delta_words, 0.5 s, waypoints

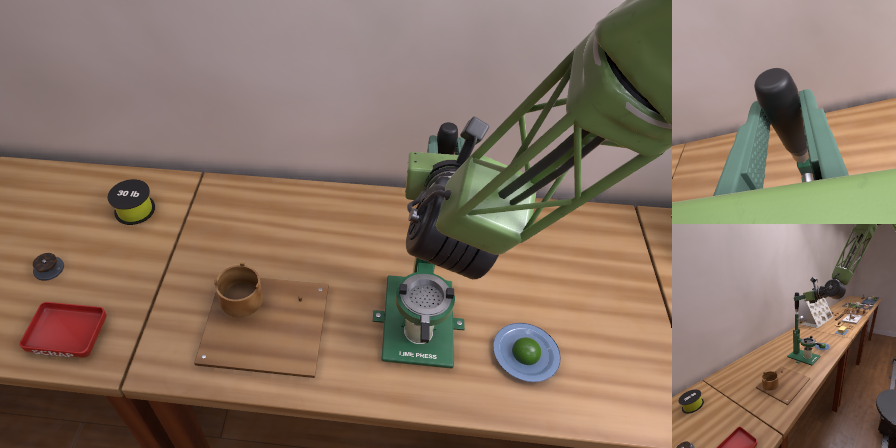R 160 564 656, 11 27 96, 99 0 -12, 28. Base. Camera 953, 0 75 66, 100 1 0

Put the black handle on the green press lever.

R down 14 tipaway 0 close 28 B500500500
